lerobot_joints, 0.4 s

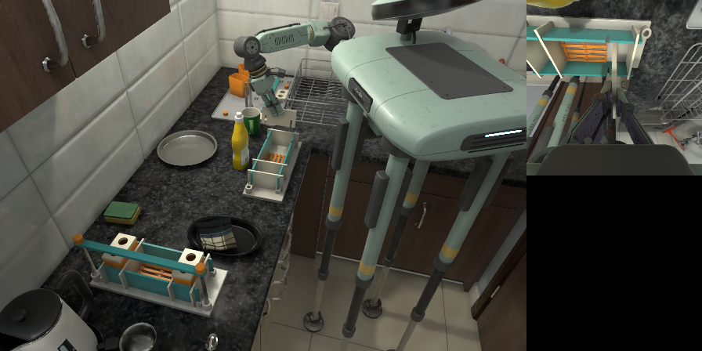R joints 3 117 -78 109 137 -109 49, 413 272 201, -17 -39 -91, 90 -44 2, 4. Torso joints 612. Base. Camera -719 579 907, 74 -17 -65, -22 -98 0
{"j1.pos": 3.0, "j2.pos": 117.1, "j3.pos": -78.4, "j4.pos": 109.4, "j5.pos": 137.0, "j6.pos": -109.1, "j7.pos": 48.8, "grip.pos": 3, "t1.pos": 612.0, "forward.pos": 0.0, "left.pos": 0.0, "turn_left.pos": 0.0}

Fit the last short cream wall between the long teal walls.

{"j1.pos": 1.2, "j2.pos": 113.0, "j3.pos": -83.4, "j4.pos": 112.2, "j5.pos": 135.4, "j6.pos": -104.8, "j7.pos": 52.1, "grip.pos": 0, "t1.pos": 612.2, "forward.pos": 0.0, "left.pos": 0.0, "turn_left.pos": 0.0}
